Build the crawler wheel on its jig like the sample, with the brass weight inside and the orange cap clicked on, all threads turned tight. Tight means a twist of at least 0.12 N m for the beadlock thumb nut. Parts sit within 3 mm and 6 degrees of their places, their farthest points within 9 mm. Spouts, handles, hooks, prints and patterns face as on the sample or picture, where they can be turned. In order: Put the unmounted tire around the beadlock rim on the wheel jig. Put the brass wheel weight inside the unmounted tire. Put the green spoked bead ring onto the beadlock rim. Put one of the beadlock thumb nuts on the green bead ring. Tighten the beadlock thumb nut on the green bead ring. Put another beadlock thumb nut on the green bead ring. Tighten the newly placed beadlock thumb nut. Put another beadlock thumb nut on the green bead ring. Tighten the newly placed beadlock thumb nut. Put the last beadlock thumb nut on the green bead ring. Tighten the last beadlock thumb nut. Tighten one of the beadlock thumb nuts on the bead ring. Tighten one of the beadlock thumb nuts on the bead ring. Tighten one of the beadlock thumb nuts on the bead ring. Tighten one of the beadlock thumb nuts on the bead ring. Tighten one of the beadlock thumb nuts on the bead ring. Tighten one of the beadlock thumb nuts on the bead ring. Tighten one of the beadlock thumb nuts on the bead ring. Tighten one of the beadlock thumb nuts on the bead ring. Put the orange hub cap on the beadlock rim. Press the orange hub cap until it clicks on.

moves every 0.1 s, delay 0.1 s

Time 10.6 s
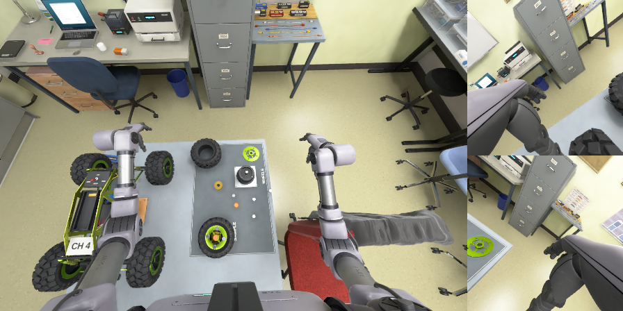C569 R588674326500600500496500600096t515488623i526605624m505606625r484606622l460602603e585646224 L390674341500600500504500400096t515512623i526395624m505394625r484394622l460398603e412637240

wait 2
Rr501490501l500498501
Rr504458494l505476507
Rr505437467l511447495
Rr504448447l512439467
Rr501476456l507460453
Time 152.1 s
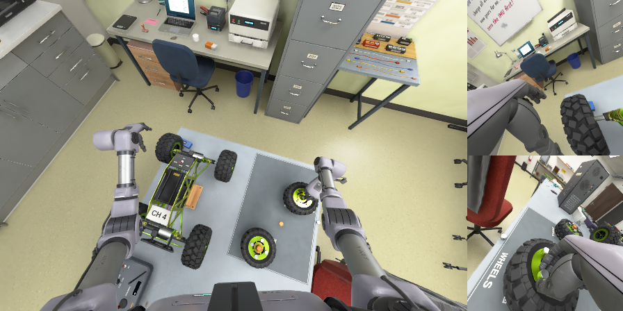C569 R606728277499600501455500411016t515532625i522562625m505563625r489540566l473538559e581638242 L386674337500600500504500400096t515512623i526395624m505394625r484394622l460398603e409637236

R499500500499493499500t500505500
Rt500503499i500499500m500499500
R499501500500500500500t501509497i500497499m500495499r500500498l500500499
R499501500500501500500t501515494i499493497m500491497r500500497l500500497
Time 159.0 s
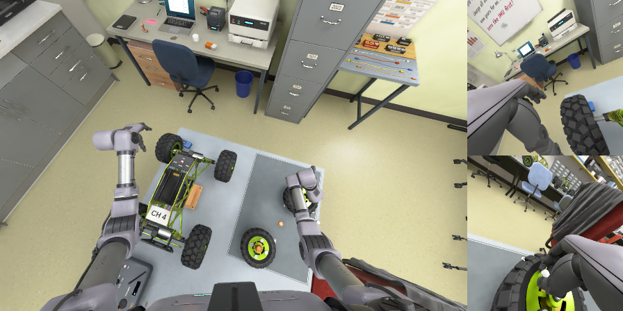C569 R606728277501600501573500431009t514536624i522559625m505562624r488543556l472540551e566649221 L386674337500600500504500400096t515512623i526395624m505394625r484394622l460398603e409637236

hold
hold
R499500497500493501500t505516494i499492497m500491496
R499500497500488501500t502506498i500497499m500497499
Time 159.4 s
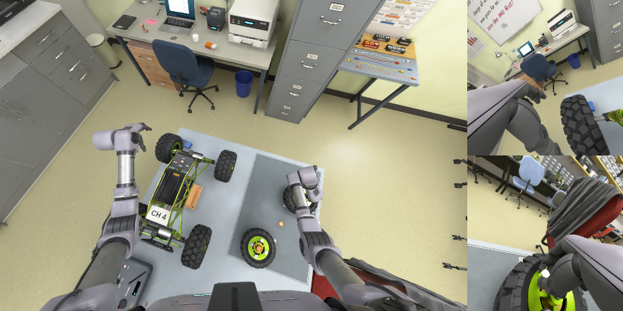C569 R606728277501600500572500430009t514536624i522559625m505562624r488543556l472540551e566649222 L386674337500600500504500400096t515512623i526395624m505394625r484394622l460398603e409637236

R499500497500489501500t500499500i500501500m500501500
hold
Rt499500500i500501500m500502500
Ri500501500
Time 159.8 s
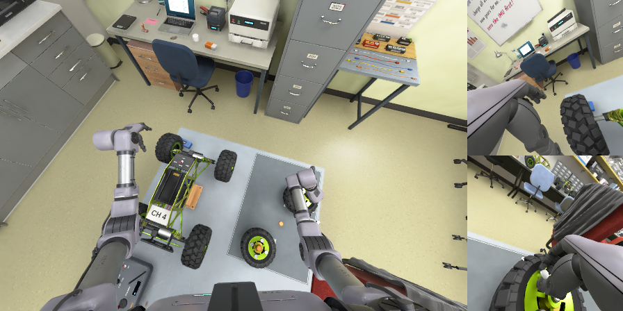C569 R606728277500600500578500437015t514532624i522561625m505564624r488543556l472540551e566650219 L386674337500600500504500400096t515512623i526395624m505394625r484394622l460398603e409637236

R500500499t500499499i500502500m500503500
R500497499m500501500
R500492498500498500500t499500499
R503486494500493500500t500496500i500504500m500503501r500499502l500499501
R506483487500487500500t500491500i501507500m500507501r500499505l500499504
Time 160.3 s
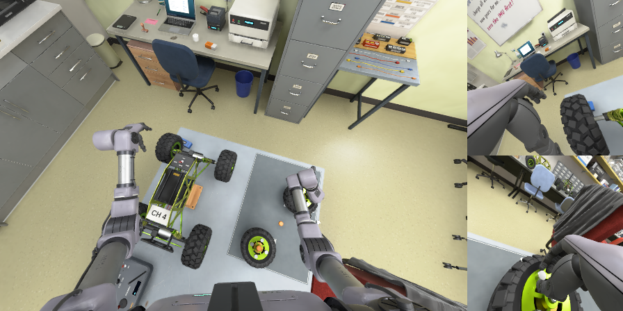C569 R606725276500600500580500440018t513531623i522563625m505565624r488542556l472540551e566650216 L386674337500600500504500400096t515512623i526395624m505394625r484394622l460398603e409637236

R512486473500478500500t501491501m500506501r500499505l500499505
R517493462500471500500t501495501i500505501r500499505l500499505
R521502454500467500500r500499505l500499504
R522508452500465500500t501500500i500501500r500499505l500499504
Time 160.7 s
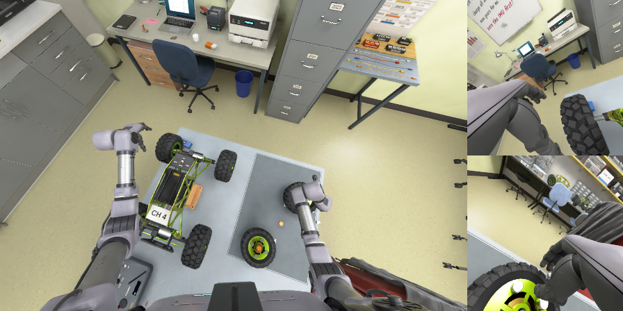C569 R612722262500600500596500473033t514523625i523571626m505571625r489541562l473539557e573648192 L386674337500600500504500400096t515512623i526395624m505394625r484394622l460398603e409637236

R520517453500464500500l500499503
R519526457500465500500
R516533463501467500500
R514534469501470500500
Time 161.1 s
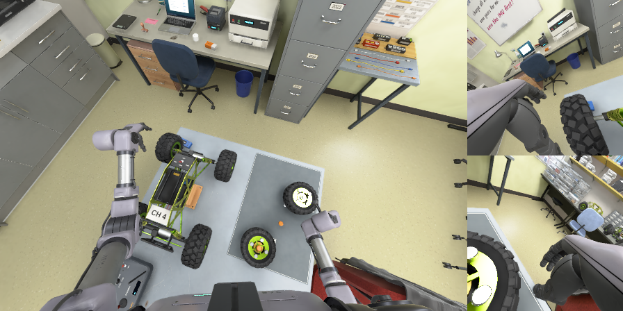C569 R626729244500600499598500522033t515523624i523571625m505571625r489540566l473538559e588638171 L393672337500600500504500400096t515512623i526395624m505394625r484394622l460398603e415635236

R510527476501477500500
R507519484501484501500
R504510492500492501500
R501504497500497500500
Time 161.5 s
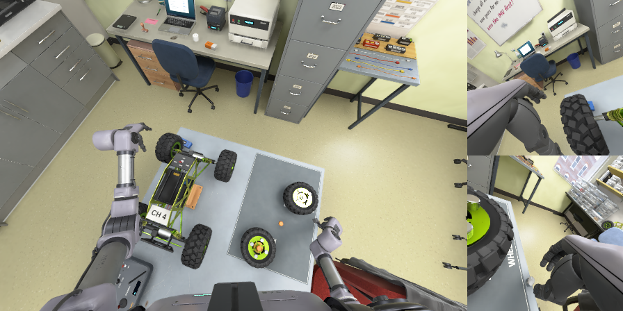C569 R623739238500600500589500545033t515523624i523571625m505571625r489540566l473538559e584637168 L386674337500600500504500400096t515512623i526395624m505394625r484394622l460398603e409637236

hold
R500500500
R501501501t500501500i500499500m500499500
R500508502i500500501m500499500
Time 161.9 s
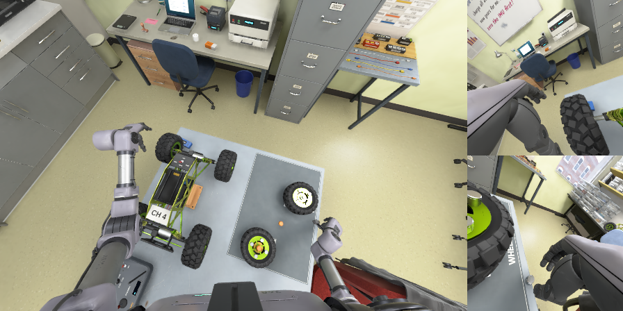C569 R623740237500600500589500546033t515523624i523570625m505571625r489540566l473538559e584637168 L386674337500600500504500400096t515512623i526395624m505394625r484394622l460398603e409637236

R499516503t500507499i500497500m500497500r500500499l500500499
R499524504t500502500i500498500r500500501l500499500
R500526504t500504499i500497499r500500499l500500499
R501522502t500499500i500499500r500500501l500500501
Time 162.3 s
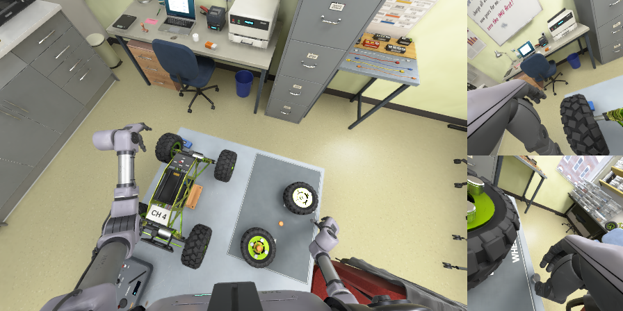C569 R623748239500600500589500546026t515527624i522568625m505568625r489540566l473537559e582641176 L386674337500600500504500400096t515512623i526395624m505394625r484394622l460398603e409637236

R500516500t500502500i500496500m500496500
R500508499
Rt500503500i500495500m500496500
Rt500503500i500495500m500496500
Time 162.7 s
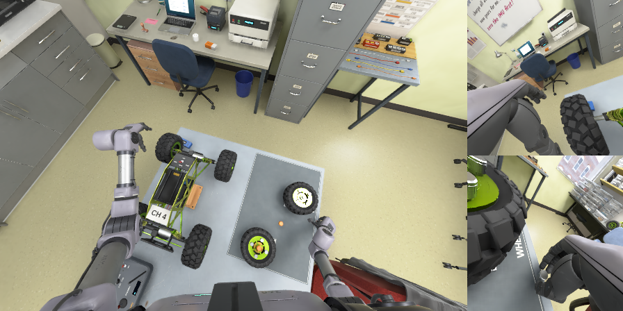C569 R623752239500600500589500546020t515529624i522564625m505565625r489540566l473538560e581643179 L386674337500600500504500400096t515512623i526395624m505394625r484394622l460398603e409637236

Ri500495500m500496500
R500500500t500503500i500495500m500496500
Ri500495500m500495500
Rt500498500i500500499m500495500
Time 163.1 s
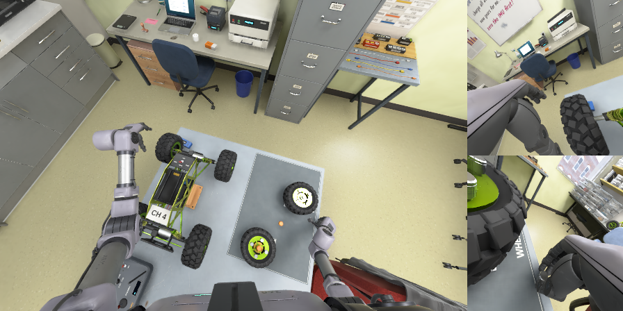C569 R623752239500600500589500546014t515531624i522559626m505560625r489540566l473538560e581643179 L386674337500600500504500400096t515512623i526395624m505394625r484394622l460398603e409637236

Ri500501499m500498500
Rt501507499i500496499m500499499r500500499l500500499
R500496501t501515497i499493499m500497498r500500497l500500497
R499489501t501511497i499494499m500498498
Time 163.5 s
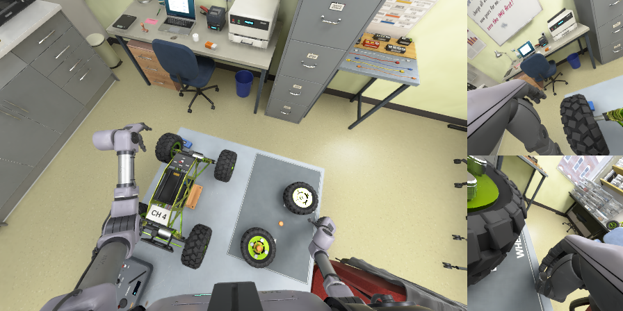C569 R623752239500600500589500546012t515531624i521559625m505559625r489540565l473538559e581643179 L386674337500600500504500400096t515512623i526395624m505394625r484394622l460398603e409637236

R496476503t501510497i499493498m500496498r500500497
R493464505t501510497m500495498r500500497l500500498
R489455509t501511497l500500498
R487451511500499500500t501513496i499492497m500494497r500500497l500500498
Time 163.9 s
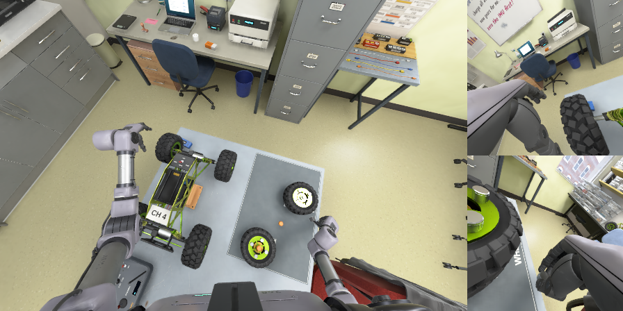C569 R620739241500600500589500546011t515532624i521558625m505559625r489540561l473538556e583638170 L386674337500600500504500400096t515512623i526395624m505394625r484394622l460398603e409637236

R487453511500492500500t502515495i499491497m500493497r500500497l500500498
R488460510500484500500l500501498
R489472510500472500500r500501497l500501498
R488482511500462500500l500501498
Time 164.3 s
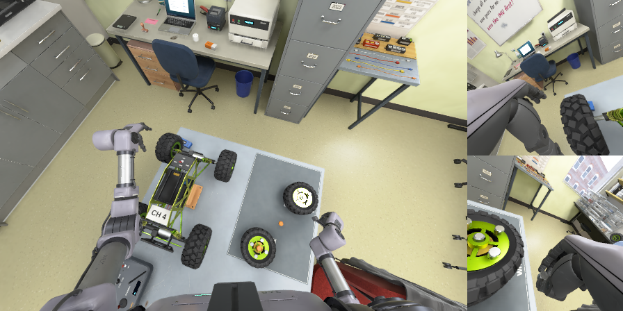C569 R615723245500600500577500564010t515533624i521558625m505559625r488541558l473538553e589631161 L386674337500600500504500400096t515512623i526395624m505394625r484394622l460398603e409637236

R487489511500455500500
R486493511500454501500r500501499l500501498
R487495511501458501500
R489496511501462501500
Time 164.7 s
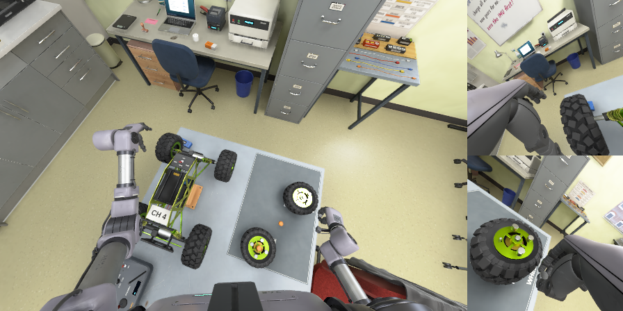C569 R610719250500600500526500596010t515533624i521558625m505559625r488542556l472539551e597624160 L386674337500600500504500400096t515512623i526395624m505394625r484394622l460398603e409637236

R490497509500465500500
R490497509500465500500
R490497509500466500500
R489496509500464500500
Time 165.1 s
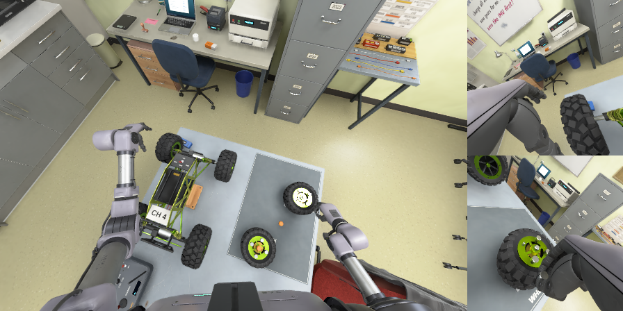C569 R606718253500600500478500597010t515533624i521558625m505559625r488542556l472540551e607620166 L386674337500600500504500400096t515512623i526395624m505394625r484394622l460398603e409637236

R488496509499462500500
R487497510499459501500
R486496512499455501500
R485497513500454501500
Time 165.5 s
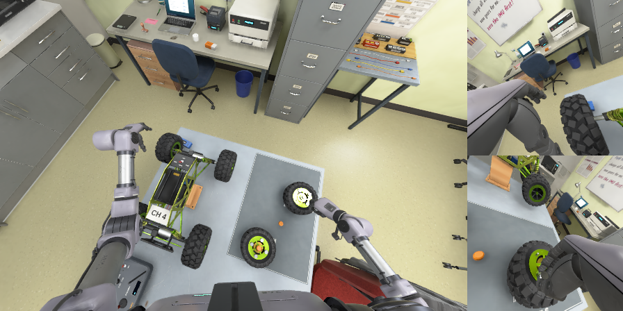C569 R607715257501600500429500571010t515533624i521558625m505559625r488542556l472540551e622617177 L393672337500600500504500400096t515512623i526395624m505394625r484394622l460398603e415635236

R485498513500452501500
R485499512499453501500
R485500512499453500500i499490496r500501499l500501500
R486500512499453500500
